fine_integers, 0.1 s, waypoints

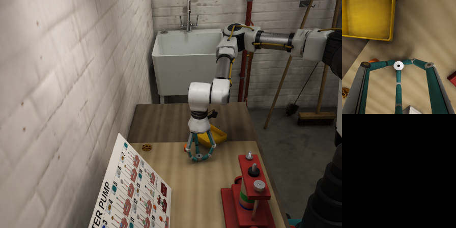R 529 -89 30, 0 0 -100, -21 98 0, 24, tips 0 -19 199, 16 8 199, -16 8 200. Camera 560 731 788, 7 -83 -56, -100 -5 -5
52865,-8881,2964,3246,-31240,27,2441,0,-1946,19931,1616,845,19926,-1620,812,19987

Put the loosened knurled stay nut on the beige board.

52871,-8862,2552,3303,-31257,25,925,0,-1225,19721,1093,347,19715,-1103,307,19770
